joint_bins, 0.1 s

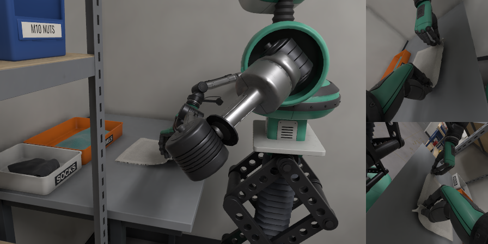R joints 2 75 -25 127 87 -45 -56, 330 -193 49, 15 2 -99, 12 99 4, 1, tips 16 38 125, 22 53 126, 5 54 125, -13 47 122, -27 49 109. L joints 48 48 -82 130 24 -53 33, 331 -4 47, 12 -4 -99, -57 82 -10, 0, tips 16 -41 124, 22 -51 126, 2 -49 125, -13 -47 122, -28 -49 109. Torso joints 307. Base. Camera 106 942 470, 20 -94 -29, -97 -22 5

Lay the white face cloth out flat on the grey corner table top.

128 128 128 128 128 128 128 0 128 128 128 128 128 128 128 128 128 128 128 128 128 128 128 128 128 128 128 128 128 128 0 128 128 128 128 128 128 128 129 128 128 128 128 128 128 128 128 128 128 128
